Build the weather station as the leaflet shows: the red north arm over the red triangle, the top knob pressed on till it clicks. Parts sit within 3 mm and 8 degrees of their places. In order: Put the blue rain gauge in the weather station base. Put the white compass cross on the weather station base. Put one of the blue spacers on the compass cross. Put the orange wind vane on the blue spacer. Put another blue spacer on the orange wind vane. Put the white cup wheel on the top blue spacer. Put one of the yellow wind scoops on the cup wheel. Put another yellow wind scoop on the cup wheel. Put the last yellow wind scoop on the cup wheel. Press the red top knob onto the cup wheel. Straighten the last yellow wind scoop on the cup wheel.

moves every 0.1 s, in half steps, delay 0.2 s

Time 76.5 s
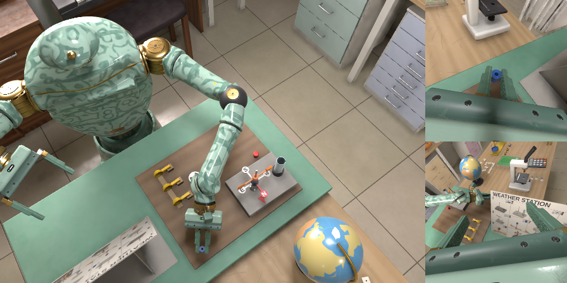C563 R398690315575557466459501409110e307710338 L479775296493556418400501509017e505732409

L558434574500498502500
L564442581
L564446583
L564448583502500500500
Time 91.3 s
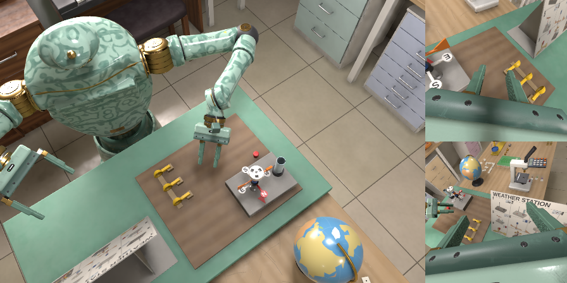C563 R398690315575557466459501409110e307710338 L481757361479563425404501528031e517727470

L419554514500562500500e508494459
L435564514500558500500e506494451
L463568509500546502500e505500455
L483564504500532502500e503508462
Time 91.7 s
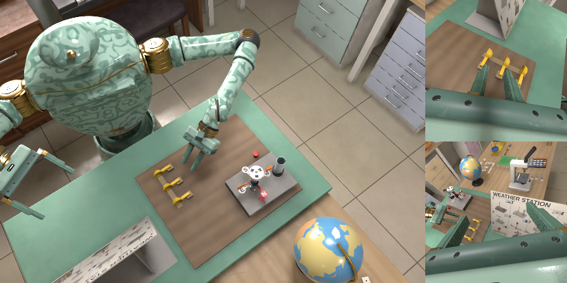C563 R398689315575557466459501409110e307710338 L464766364449563442425501566030e518727465

L490548500500520500500e503504470
L489532499500510500500e500504477
L488518495e502502485
L491508496
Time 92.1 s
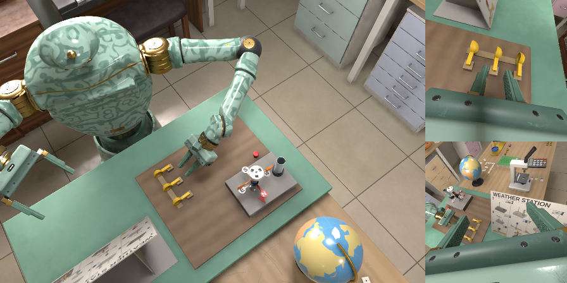C563 R398690315575557466459501409110e307710338 L460778364438563454441501581030e519727457

L496504499
hold
hold
hold
